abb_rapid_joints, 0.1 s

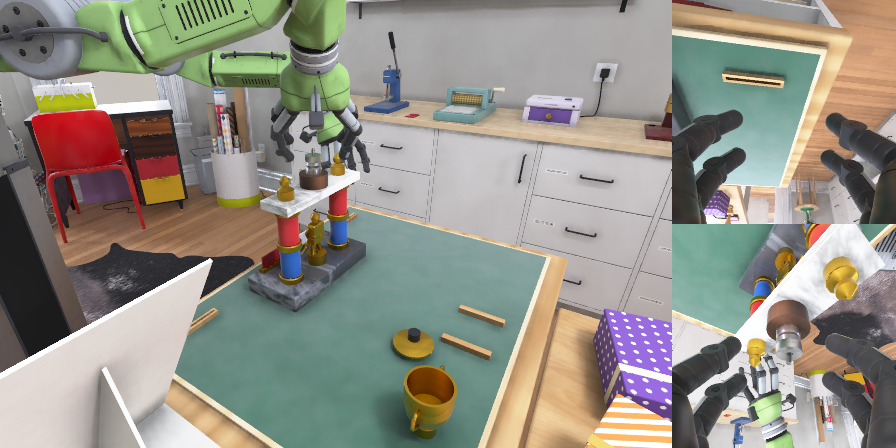R joints 6 17 62 28 86 -140 -126, 597 -120 259, -3 51 -86, -100 -7 0, 69, tips 18 -43 147, 18 42 147, -18 42 147, -18 -42 147. L joints 1 6 62 21 35 -78 -100, 670 151 113, 38 -20 -90, 48 88 0, 68, tips 18 42 146, 18 -42 146, -18 -42 147, -18 42 146. Torso joints 833. Base. Camera 621 -734 424, 1 90 -45, 100 -2 -1
T_ROB_R: MoveAbsJ [5.7,17.1,61.6,27.9,86.5,-139.9,-125.7], vmax, fine, tool0;
T_ROB_R: g_MoveTo 68.7;
T_ROB_R: Set_thumb [18.2,-42.5,146.7];
T_ROB_R: Set_index [18.4,42.2,146.5];
T_ROB_R: Set_middle [-18.4,42.0,146.9];
T_ROB_R: Set_ring [-18.4,-42.0,146.9];
T_ROB_L: MoveAbsJ [0.6,5.7,62.2,20.7,35.3,-78.2,-100.0], vmax, fine, tool0;
T_ROB_L: g_MoveTo 67.8;
T_ROB_L: Set_thumb [18.0,41.8,146.3];
T_ROB_L: Set_index [18.4,-41.9,146.2];
T_ROB_L: Set_middle [-18.4,-41.9,146.6];
T_ROB_L: Set_ring [-18.4,41.7,146.5];
Set_torso [832.8];
Set_base [0.0,0.0,0.0];

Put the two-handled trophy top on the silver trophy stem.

T_ROB_R: MoveAbsJ [10.2,16.3,61.7,29.5,84.1,-136.6,-123.2], vmax, fine, tool0;
T_ROB_R: g_MoveTo 69.5;
T_ROB_R: Set_thumb [18.2,-43.2,146.6];
T_ROB_R: Set_index [18.4,42.6,146.5];
T_ROB_R: Set_middle [-18.4,42.1,146.9];
T_ROB_R: Set_ring [-18.4,-42.1,146.9];
T_ROB_L: MoveAbsJ [0.5,5.7,62.3,20.7,35.2,-78.2,-99.9], vmax, fine, tool0;
T_ROB_L: Set_thumb [18.0,42.0,146.3];
T_ROB_L: Set_index [18.4,-42.4,146.2];
T_ROB_L: Set_ring [-18.4,42.1,146.5];
